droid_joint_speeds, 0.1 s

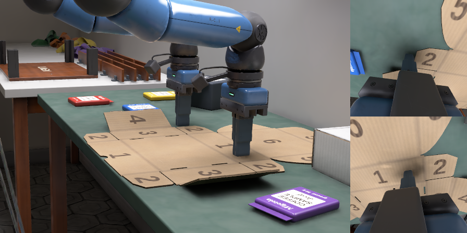R joints -17 23 60 0 -83 17, 545 -77 16, 0 0 -100, 0 -100 0, 0. L joints -2 19 65 0 -84 2, 545 200 13, 0 0 -100, 0 -100 0, 0. Torso joints 753. Base. Camera 9 -995 300, 39 90 -21, 92 -39 2

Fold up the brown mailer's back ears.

[0.00, 0.05, -0.18, 0.00, 0.12, 0.00, 1.00, -0.12, 0.07, -0.18, 0.00, 0.10, 0.12, 1.00, -0.001, 0.000, 0.000, 0.00]
